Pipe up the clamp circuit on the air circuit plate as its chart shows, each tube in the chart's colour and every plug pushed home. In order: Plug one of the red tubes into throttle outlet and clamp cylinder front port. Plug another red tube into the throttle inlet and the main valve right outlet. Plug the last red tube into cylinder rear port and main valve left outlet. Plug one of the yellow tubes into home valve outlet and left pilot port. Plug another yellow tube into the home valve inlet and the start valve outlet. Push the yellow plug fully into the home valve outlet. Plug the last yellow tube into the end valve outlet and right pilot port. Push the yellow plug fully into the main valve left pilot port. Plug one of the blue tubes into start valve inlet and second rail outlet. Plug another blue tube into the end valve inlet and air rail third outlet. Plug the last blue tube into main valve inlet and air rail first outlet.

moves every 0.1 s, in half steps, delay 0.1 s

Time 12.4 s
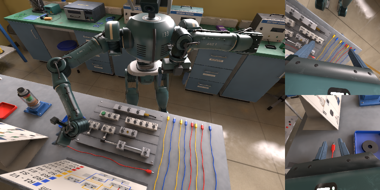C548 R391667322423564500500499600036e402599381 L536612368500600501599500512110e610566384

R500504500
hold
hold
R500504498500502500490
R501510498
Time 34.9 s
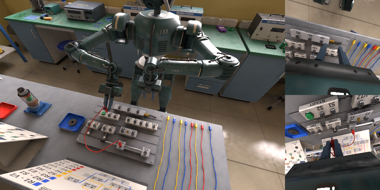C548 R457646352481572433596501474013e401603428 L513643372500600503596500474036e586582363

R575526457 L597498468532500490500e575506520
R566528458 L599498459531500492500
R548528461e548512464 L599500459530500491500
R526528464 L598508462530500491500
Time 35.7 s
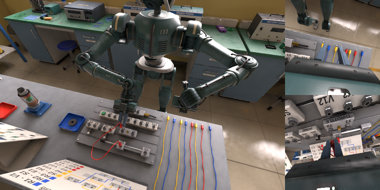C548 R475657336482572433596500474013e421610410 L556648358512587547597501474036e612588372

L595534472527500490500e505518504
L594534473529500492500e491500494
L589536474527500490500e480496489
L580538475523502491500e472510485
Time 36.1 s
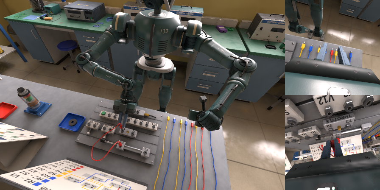C548 R475657336482571432596500474013e421610410 L577655352517573566597501474036e614591373

R500500500 L562542480518502494500
L538550488509500496500
L517550493503500498500
L505538497
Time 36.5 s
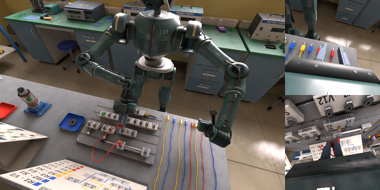C548 R475658336482571432596500474013e421611410 L589665349519564574597500475036e608596370

L499522498499502498500
L497510500
hold
hold
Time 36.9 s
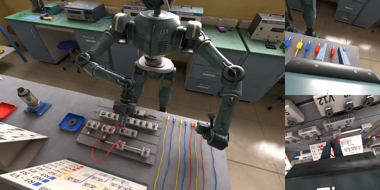C548 R475658336482571432596500474013e421611410 L589669348520564574596500474036e606599369

hold
R500504500
R502508499
R502512499498500501500
R502516499
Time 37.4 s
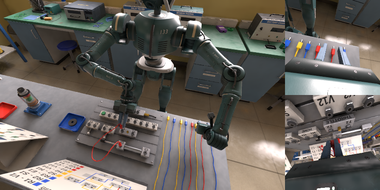C548 R475659336482571432596500474013e421611410 L589669348520564574596500474036e606599369

R503516500
R503514500
R500512500
R500510500
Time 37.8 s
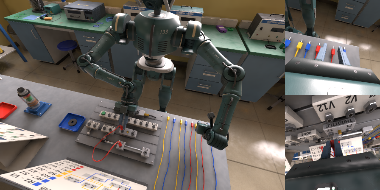C548 R475662336481571432596500474013e422613411 L589669348520564574596500474036e606599369

R500508500
R500506500
R499506498500500500500
hold
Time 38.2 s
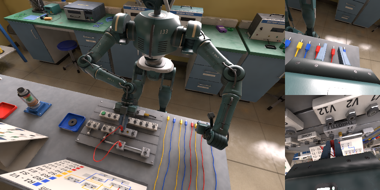C548 R475663336481571432596500474013e422614411 L589669348520564574596500474036e606599369

hold
hold
hold
hold
R500508500
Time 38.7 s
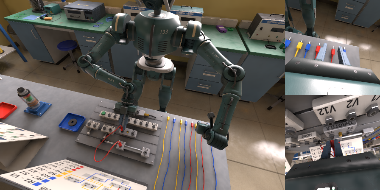C548 R475663336481571432596500473013e422614411 L589669348520564574596500474036e606599369

R500512500
R500518500
R500522500
R500524500
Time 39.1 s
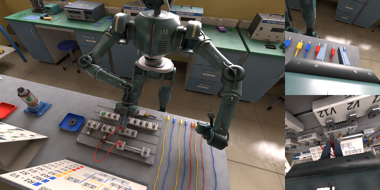C548 R475664336481570431596500473013e422615411 L589669348520564574596500474036e606599369

R500524500
R500516500
R500506500
R500502500e500492497
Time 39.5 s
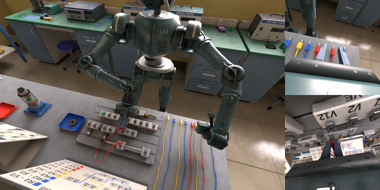C548 R475666336481570431596500473013e422616411 L589669348520564574596500474036e606599369

R500496497502500499500e499488496
hold
hold
hold
R502496499498500501510
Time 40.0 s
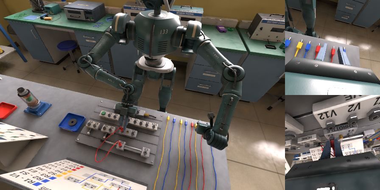C548 R475666336481571432596500473013e422614411 L589669348520564574596500474036e606599369

hold
hold
R498500501
R498498504 L502504499500500500487
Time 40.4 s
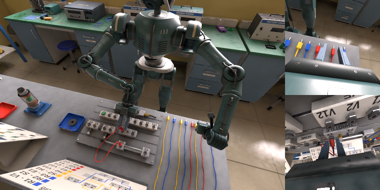C548 R475665336481570432596500473023e422614410 L589669348520564574596500474036e606599369

R500494507 L504508499
R503484515502500499500 L504516499
R507472524503500498500 L506524498
R509462530508500497500 L508526497
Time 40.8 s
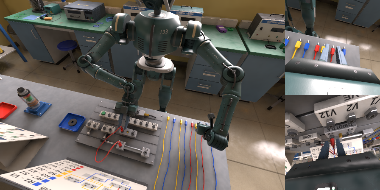C548 R475663338481571432596500473023e421614411 L590671348520564574596500474023e605600369

R509456533515500497500 L506524498
R508452531519500496500 L503520500
R508450529523500494500 L500514500
R506458523523500494500e499468491 L500508500500500500477
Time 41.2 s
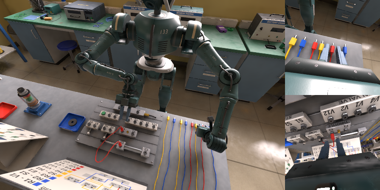C548 R477653344483577439596500473023e420609411 L591676348520564574596500474023e603604369

R505472514517500496500
R503484508508500497500
hold
hold
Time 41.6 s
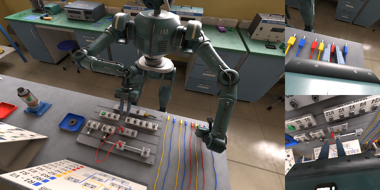C548 R478647348486585449596500473023e419604409 L591677348520564574596500474014e602604369

hold
hold
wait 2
L500488500
L500472500498500501500
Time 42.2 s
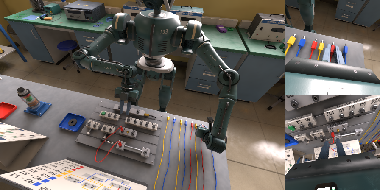C548 R478646348486585449596500473023e419604409 L591677348520564574596500474014e603604369

L497454502492502503500
L492440506487504506500e550448516
L487434509478504511500e561438523
L485436513473504514500
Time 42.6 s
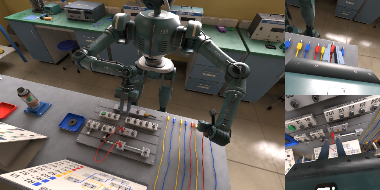C548 R478647348486585449596500473023e419605409 L590666349519571568596501471014e610597371

L482436516470506516500
L480436514467506516500
L482436513467506516500
L480436514469506515500
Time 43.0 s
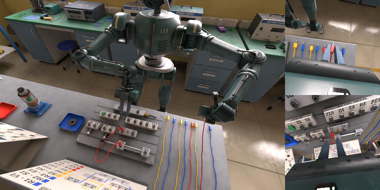C548 R478647348486585449596499473023e419604409 L586652351513587547594505466014e625586380

L479436512469506515500
L481436511469506515500
L482434513470506516500
L479434512470506516500
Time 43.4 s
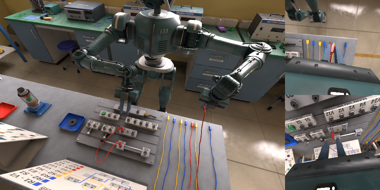C548 R478646348486585449596499473023e419604409 L582637354503597524592507460014e635582391

L479434512469506515500
R502500503500500500533 L481434511467506516500
R511498512500496500500 L481432511467506516500
R523496523500492500500 L479432512469506515500
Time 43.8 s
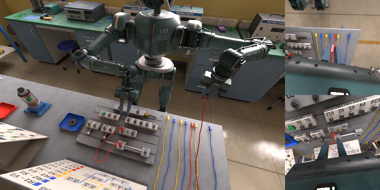C548 R479646349486585449597500474031e419604409 L577622357492600499589507454014e642581400

R540494543497486500500 L479432512469506515500
R556492561497482500500 L481430511469506515500
R565490571496478501500 L484428509469506515500
R569490574496476501500e524500483 L486428505469506515500
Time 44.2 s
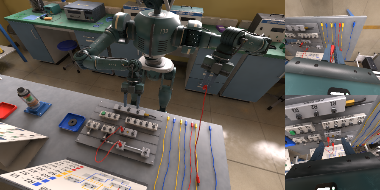C548 R489645360493584446599499485056e421605409 L573606359480595475586505449014e645581407

R572490567497476500500e533498477 L490428500472506515500
R575490554497476500500e545500473 L495428496473506514500
R583492527496476498500 L499434496478504511500
R588494499496478498500 L499446498483502507500
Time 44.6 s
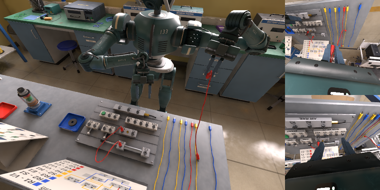C548 R506642373504582443600499504056e428606404 L571590359469585457583502444014e647582411

R591496477497476500500 L498452497489502505500
R595496465496476501500 L498456497493502505500
R597496461494476499500e564488477 L499458498492502503500
R595500462494476499500e563488482 L500456500492502503500e497484500
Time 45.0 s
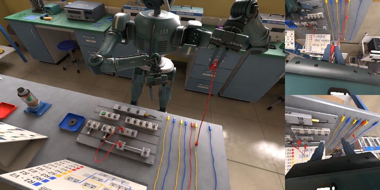C548 R526642367514580442598499522056e443606398 L570579358465580451582501443014e646580410

R590512471494476499500e558500488 L500450500493502505500
R586528483496476498500e553514495 L500444500
R577544495496476498500e549522500 L499442498497500500500
R568554503496478498500e540526504 L499440498
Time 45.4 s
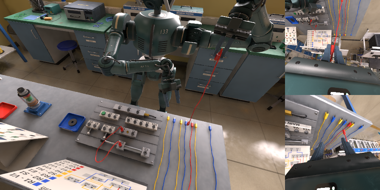C548 R546646362525578443592499539056e456605395 L570567358463577448582500442014e645576408

R548546505496484498500 L500454500
R530532504497490500500 L501472502
R514516502 L500486500
R503504500
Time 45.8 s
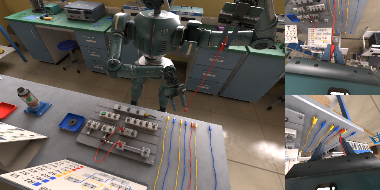C548 R556655363531577444587500549056e464610396 L570559358463577447582500442014e642570405

hold
hold
hold
hold
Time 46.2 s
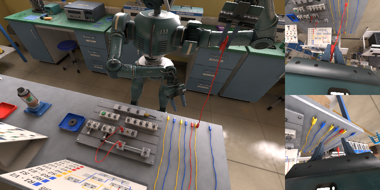C548 R556655363532577444587500549056e464610396 L570558358463577447582500442014e642569404

hold
hold
hold
hold
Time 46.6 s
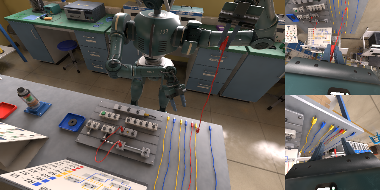C548 R556655363532577444587500549056e464610396 L570558358463577447582500442014e642569404

hold
hold
hold
hold
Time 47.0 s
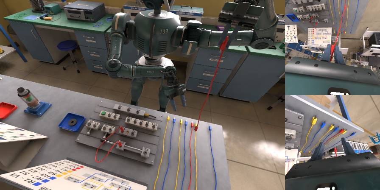C548 R556655363532577444587500549056e464610396 L570558358463577447582500442014e642569404

hold
hold
hold
hold
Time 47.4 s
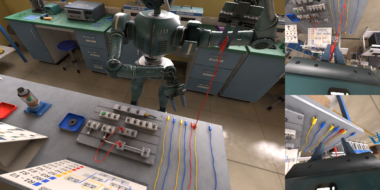C548 R556655363531577444587500549056e464610396 L570558358463577447582500442014e642569404

hold
hold
hold
hold
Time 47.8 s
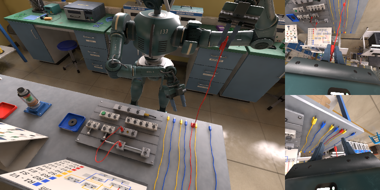C548 R556655363531577444587500549056e464610396 L570558358463577447582500442014e642569404

hold
hold
hold
hold
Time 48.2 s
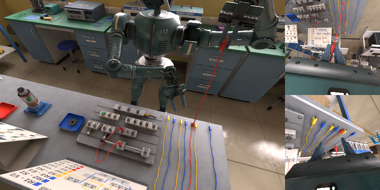C548 R556655363531577444587500549056e464610396 L570558358463577447582500442014e642569404

hold
hold
hold
hold
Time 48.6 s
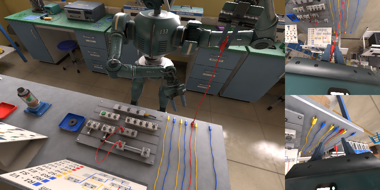C548 R556655363532577444587500549056e464610396 L570558358463577447582500442014e642569404

hold
hold
hold
hold
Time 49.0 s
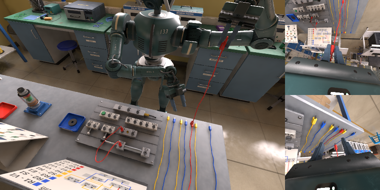C548 R556655363532577444587500549056e464610396 L570558358463577447582500442014e642569404

hold
hold
hold
hold
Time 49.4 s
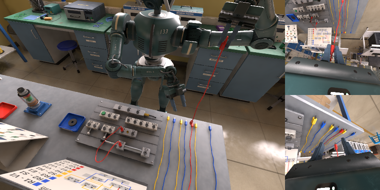C548 R556655363532577444587500549056e464610396 L570558358463577447582500442014e642569404

hold
hold
hold
hold
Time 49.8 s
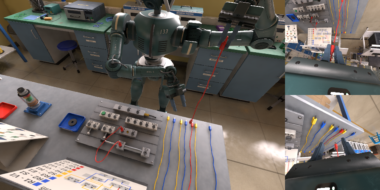C548 R556655363532577444587500549056e464610396 L570558358463577447582500442014e642569404

hold
hold
hold
hold
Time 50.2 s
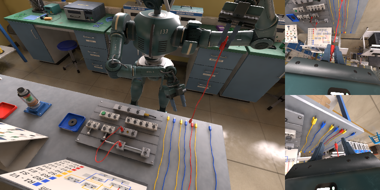C548 R556655363532577444587500549056e464610396 L570558358463577447582500442014e642569404

hold
hold
hold
hold
